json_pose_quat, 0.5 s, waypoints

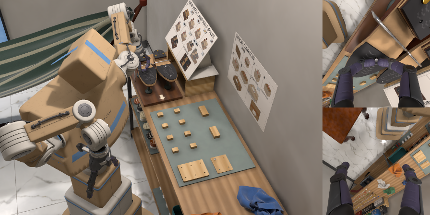R 278 -238 500, 0 0 -100, 0 100 0, 126, tips 0 -74 146, 0 74 147. L -119 665 156, 31 10 -95, -6 99 8, 4, tips 0 11 130, 0 -10 131. Base. Camera 818 -795 1619, -35 61 -72, 86 51 1
{"right": {"position": [0.278, -0.238, 0.500], "rotation": [0.001, 0.000, -1.000, 0.001], "gripper": 0.126, "thumb": [0.000, -0.074, 0.146], "index": [0.000, 0.074, 0.147]}, "left": {"position": [-0.119, 0.665, 0.156], "rotation": [0.157, -0.025, 0.986, 0.047], "gripper": 0.004, "thumb": [0.000, 0.011, 0.130], "index": [0.000, -0.010, 0.131]}, "base": [0.000, 0.000, 0.000]}

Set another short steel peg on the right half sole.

{"right": {"position": [0.278, -0.239, 0.500]}, "left": {"position": [-0.118, 0.664, 0.148], "gripper": 0.000, "thumb": [0.000, 0.004, 0.126], "index": [0.000, 0.000, 0.126]}}
